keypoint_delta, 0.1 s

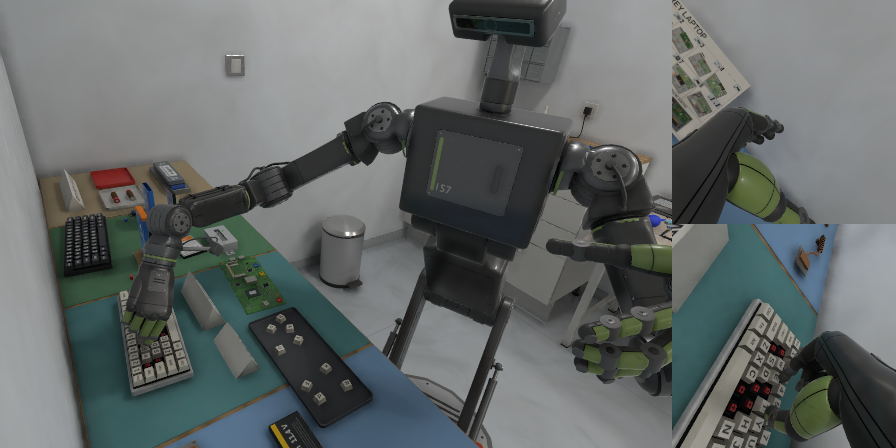R -326 580 601, -42 91 -4, 36 12 -93, 17, tips 15 24 124, 15 70 125, 7 44 75, -10 40 66, -21 39 60. L 229 200 294, -96 17 22, 20 -14 97, 96, tips 15 12 123, 21 -106 124, 4 -106 125, -13 -107 122, -28 -104 102. Base. Camera 633, 4 46 89, 100 -8 0

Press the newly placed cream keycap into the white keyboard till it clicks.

R498499505497499487504499490t500499500i500500500m500500500l500500500 L500500500
